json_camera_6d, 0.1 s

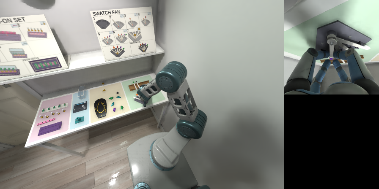R 25 -9 897, 1 0 100, -69 -72 0, 19, tips 0 -21 157, 19 0 156, 0 17 156, -17 0 155. Base. Camera 726, 0 -64 -77
{"arm": {"position": [0.025, -0.009, 0.897], "rotation": [-0.720, 0.694, 0.011, -0.694, -0.720, 0.003], "gripper": 0.019, "thumb": [0.000, -0.021, 0.157], "index": [0.019, 0.000, 0.156], "middle": [0.000, 0.017, 0.156], "ring": [-0.017, 0.000, 0.155]}, "base": [0.000, 0.000, 0.000]}

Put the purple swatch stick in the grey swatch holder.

{"arm": {"position": [0.025, -0.009, 0.897], "rotation": [-0.720, 0.694, 0.011, -0.694, -0.720, 0.004], "gripper": 0.023, "thumb": [0.000, -0.023, 0.157], "index": [0.023, 0.000, 0.157], "middle": [0.000, 0.018, 0.156], "ring": [-0.018, 0.000, 0.155]}, "base": [0.000, 0.000, 0.000]}
